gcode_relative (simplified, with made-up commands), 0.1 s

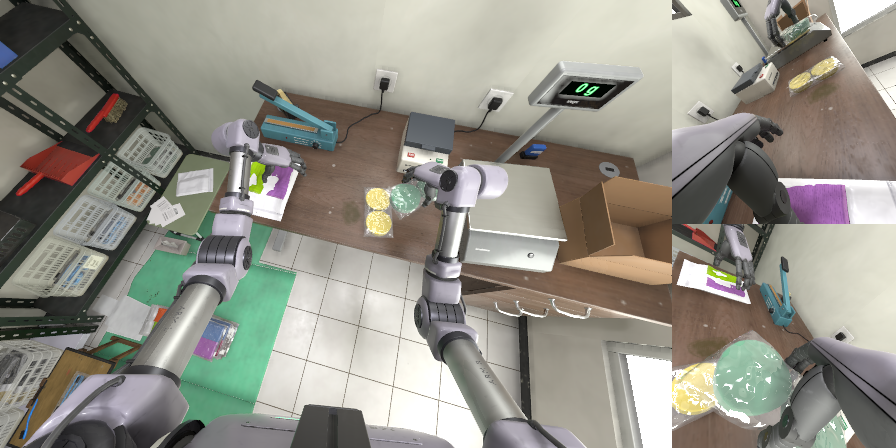R 581 -212 913, 2 2 -100, 81 59 3, 73, tips 16 -1 124, 24 87 125, 5 87 125, -14 84 122, -36 83 109. L 641 220 853, 0 0 -100, -35 94 0, 96, tips 15 22 118, 27 -116 119, 5 -117 119, -17 -116 116, -42 -111 97. Base. Camera 216 5 1525, 36 3 -93, 8 -100 0

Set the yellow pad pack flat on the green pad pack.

T1 G91 G1 X0.0 Y0.0 Z0.0 A0.0 B0.0 C0.0 S59.7
M100 (base) -17.1 -23.1 -3.2
